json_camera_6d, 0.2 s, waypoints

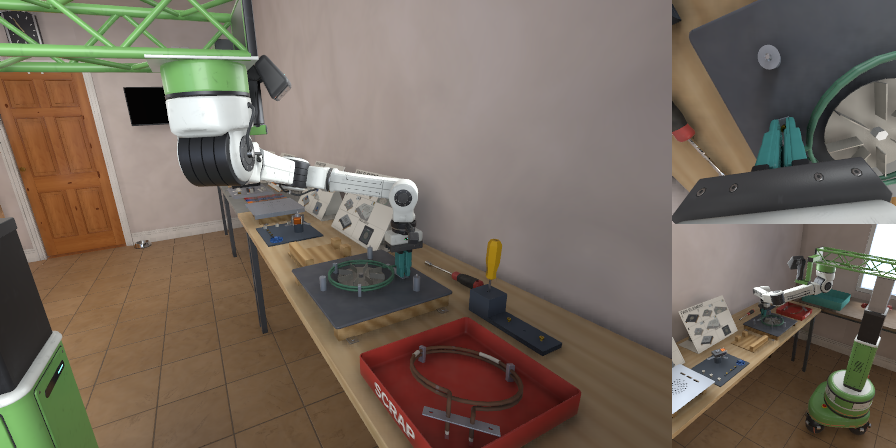R 194 136 950, 5 96 29, -96 13 -25, 8. Base. Camera 479, -5 -96 -29
{"arm": {"position": [0.194, 0.136, 0.950], "rotation": [0.272, 0.265, -0.925, -0.961, 0.128, -0.246], "gripper": 0.008}, "base": [0.000, 0.000, 0.000]}

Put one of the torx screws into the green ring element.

{"arm": {"position": [0.193, 0.135, 0.950], "rotation": [0.272, 0.267, -0.925, -0.961, 0.129, -0.245], "gripper": 0.015}, "base": [0.000, 0.000, 0.000]}
